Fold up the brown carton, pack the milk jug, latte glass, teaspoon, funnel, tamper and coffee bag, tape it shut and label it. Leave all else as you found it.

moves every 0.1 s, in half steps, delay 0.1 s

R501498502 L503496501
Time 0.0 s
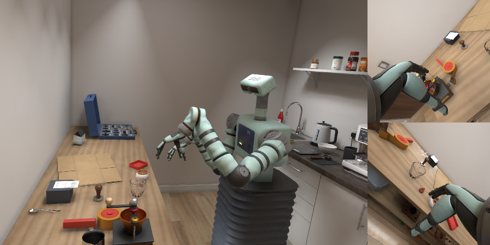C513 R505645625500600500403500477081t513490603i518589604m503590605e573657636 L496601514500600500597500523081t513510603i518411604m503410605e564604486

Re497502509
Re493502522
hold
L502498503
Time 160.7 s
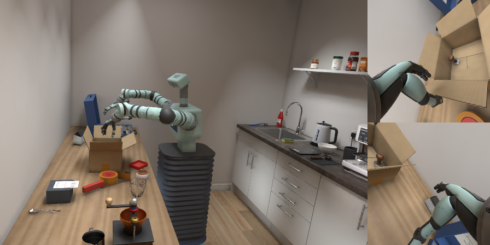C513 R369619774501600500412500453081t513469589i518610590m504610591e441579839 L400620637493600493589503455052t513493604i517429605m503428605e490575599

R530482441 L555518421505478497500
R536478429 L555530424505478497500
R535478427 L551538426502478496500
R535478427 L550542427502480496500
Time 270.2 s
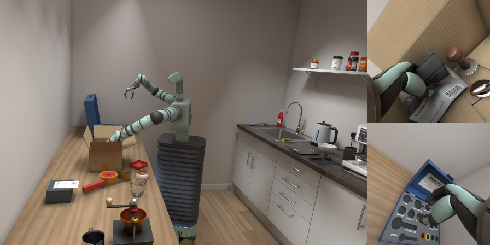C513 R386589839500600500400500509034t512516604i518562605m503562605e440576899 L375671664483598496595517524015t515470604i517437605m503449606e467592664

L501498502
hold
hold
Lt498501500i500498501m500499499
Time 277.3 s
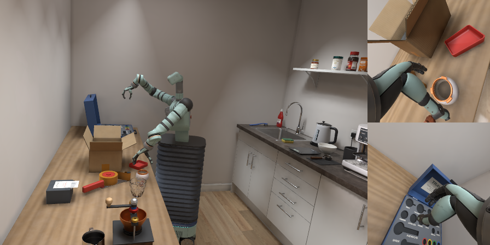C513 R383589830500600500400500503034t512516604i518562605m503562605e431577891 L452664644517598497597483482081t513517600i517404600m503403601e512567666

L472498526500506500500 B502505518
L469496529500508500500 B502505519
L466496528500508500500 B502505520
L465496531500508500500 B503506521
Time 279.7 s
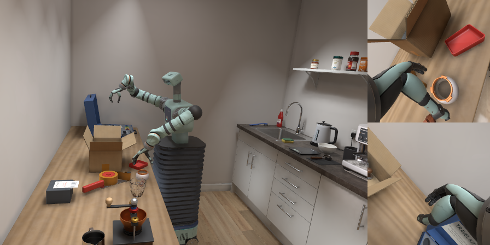C513 R373589768500600500405500468034t512516604i518562605m503562605e397576844 L452664643517598497597483482081t513517600i517404600m503403601e527575646

L492496510 B501501505
L496498508 B500501503
hold
L502496503498502501500
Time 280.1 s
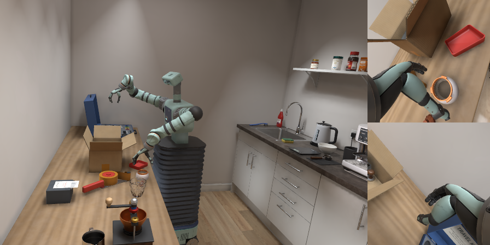C513 R373589766500600500406500467034t512516604i518562605m503562605e396576842 L452664644517598497597482483081t513517600i517404600m503403601e527576645

hold
L501496502500500500500
hold
hold
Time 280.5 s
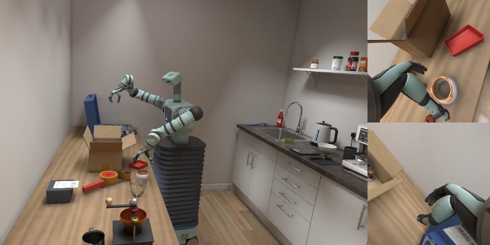C513 R373589766500600500406500467034t512516604i518562605m503562605e396576842 L452664643517599497597483482081t513517600i517404600m503403601e527576645

hold
hold
L503528501
L502558499
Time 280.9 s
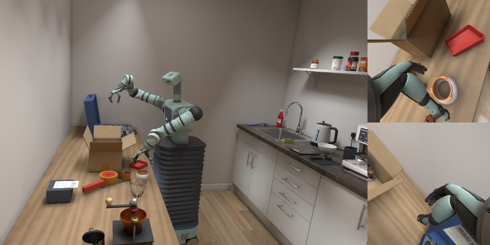C513 R373589767500600500406500467034t512516604i518562605m503562605e396576842 L452667643517598497597483482081t513517600i517404600m503403601e526577644

L500562500
L502556499
L503546501
L502534503
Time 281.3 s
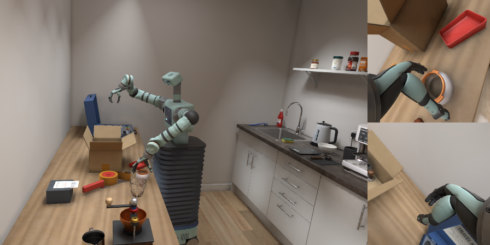C513 R373589766500600500406500467034t512516604i518562605m503562605e396576842 L452680643517598497597483482081t513517600i517404600m503403601e521583642

L502516503
L502502503
hold
hold
Lt500495503i500505503m500505503
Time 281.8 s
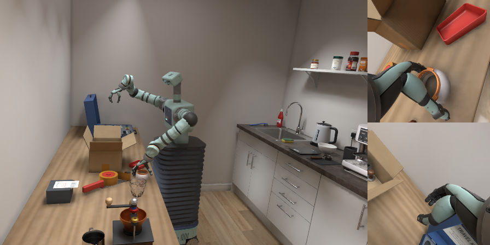C513 R373589766500600500406500467034t512516604i518562605m503562605e396576842 L453683643517598497597483482081t513517600i517404600m503403601e520585642

hold
Lt500493503i500506503m500505503
L501496502t500493503i500506503m500505502
Lt500494502m500505501
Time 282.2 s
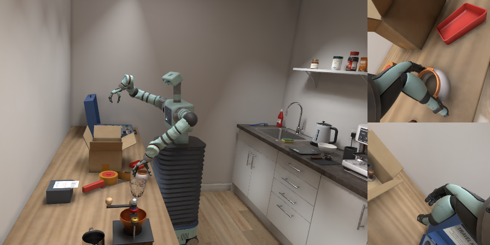C513 R373589766500600500406500467034t512516604i518562605m503562605e396576842 L452683643517598497597483482081t513511603i517410604m503409605e520585642

Lt500501500i500499500m500505501
Lm500505500
Lt500493502i500504501m500501500
Lt500489503i500506502
hold
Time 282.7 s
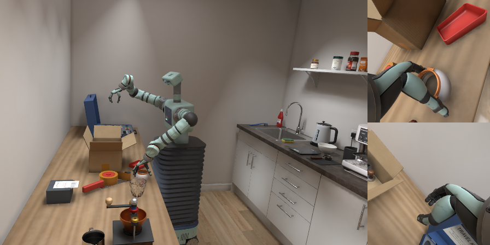C513 R373589766500600500406500467034t512516604i518562605m503562605e396576842 L452683643517599497597483482081t513511603i518411604m503412605e520585642

Lt499493502i500504501m500501500
Lm500502501
L501486502t500494502
L499462503
L496440505
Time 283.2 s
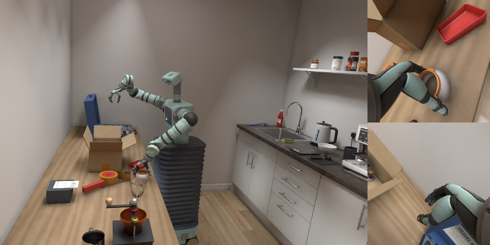C513 R373589766500600500406500467034t512516604i518562605m503562605e396577842 L452681643517599497597483482081t513509604i518414605m503413606e521583642

L493424507500502500500t500491502i500502501m500503500
L491412511500504500500t500490502i500503501m500504500
L486402515500504500500t500490502i500504501
L484398516500504500500t500492501i500507501m500503499
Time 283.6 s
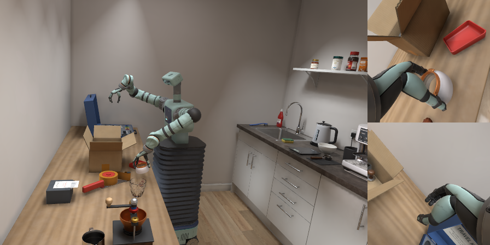C513 R373589766500600500406500467034t512516604i518562605m503562605e396576842 L451666644517599496597483481074t513503605i518416606m503416606e526577644

L484398516500504500500t500492502i499509502m500504500
L484398516500506500500t500491501i499509501m500505500
L483398514502506499500t501489501i499510501
L476404519502506499500t501487501m500504500
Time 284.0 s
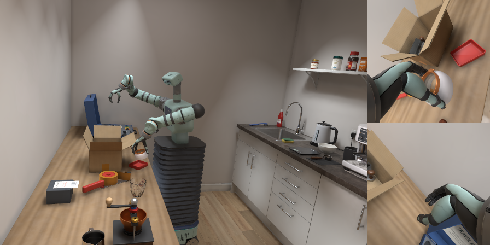C513 R373589766500600500406500467034t512516604i518562605m503562605e396576842 L447644647517599495596483477071t513501606i518418606m503419606e530571647

L466418528500506500500t501487501i500510501m500504500
L451436538500504500500t500487501m500505500
L435456550500504500500
L426478558500506500500e419520480
